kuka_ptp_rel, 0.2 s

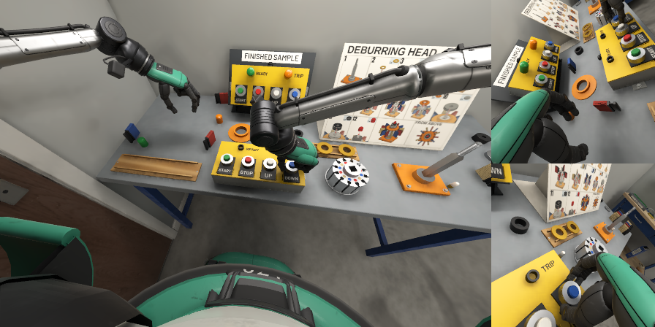R joints 112 17 -117 113 83 -99 161, 400 -75 73, 1 0 -100, 38 -92 0, 35, tips 15 22 124, 24 72 125, 6 72 125, -10 43 56, -22 41 51. L joints 115 61 -118 84 132 -58 -61, 539 283 133, -1 1 -100, -37 93 1, 46, tips 15 -16 124, 24 -77 126, 6 -77 126, -10 -40 66, -21 -39 60. Torso joints 263. Base. Head 9 49. Camera 121 12 465, 56 10 -82, 15 -99 -2

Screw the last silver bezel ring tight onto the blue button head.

R: PTP_REL {A1 3.17, A2 5.02, A3 -3.09, A4 8.80, A5 -12.13, A6 7.85, A7 -15.35}
R: GRIP(44.8)
R: SET_thumb({thumb_x 0.0, thumb_y -3.0, thumb_z 0.0})
R: SET_index({index_x 0.0, index_y 3.7, index_z 0.0})
R: SET_middle({middle_x 0.0, middle_y 4.8, middle_z 0.0})
R: SET_ring({ring_x 0.2, ring_y -1.3, ring_z 2.4})
R: SET_little({little_x 0.3, little_y -1.8, little_z 2.5})
L: GRIP(45.8)
